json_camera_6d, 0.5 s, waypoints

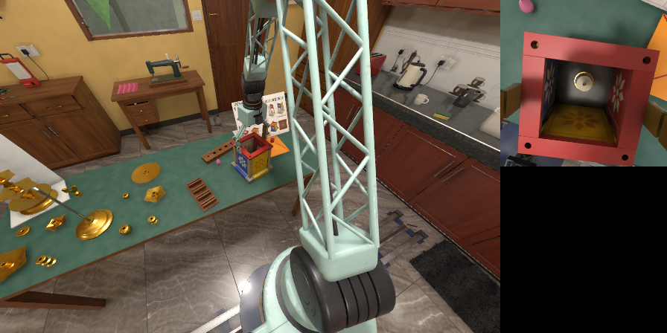R 11 -122 943, 0 67 74, 79 -46 41, 167. Camera 1585, 0 -66 -75
{"arm": {"position": [0.011, -0.122, 0.943], "rotation": [-0.614, -0.587, 0.527, 0.789, -0.458, 0.410], "gripper": 0.167}}

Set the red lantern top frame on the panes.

{"arm": {"position": [0.011, -0.115, 0.952], "rotation": [-0.614, -0.589, 0.525, 0.789, -0.457, 0.409], "gripper": 0.157}}
